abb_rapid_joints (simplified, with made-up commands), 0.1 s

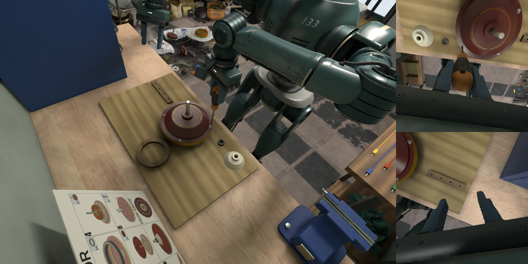R joints 88 78 -78 113 -86 79 0, 447 -333 193, 28 20 -94, 57 -82 0, 54. L joints 108 21 -96 100 -72 89 74, 413 36 213, -2 0 -100, -6 -100 0, 30. Torso joints 440. Base. Camera 750 355 667, -38 -43 -82, -82 57 8
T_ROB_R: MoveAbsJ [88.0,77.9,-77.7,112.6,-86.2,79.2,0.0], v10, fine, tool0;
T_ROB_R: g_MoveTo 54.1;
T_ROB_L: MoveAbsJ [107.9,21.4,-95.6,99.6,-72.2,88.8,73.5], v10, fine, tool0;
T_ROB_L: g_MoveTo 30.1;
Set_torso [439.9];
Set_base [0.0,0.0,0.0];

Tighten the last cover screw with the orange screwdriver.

T_ROB_L: MoveAbsJ [109.8,21.6,-97.9,99.9,-70.7,86.5,99.3], v100, fine, tool0;
T_ROB_L: g_MoveTo 18.8;
Set_base [0.1,-0.1,0.0];
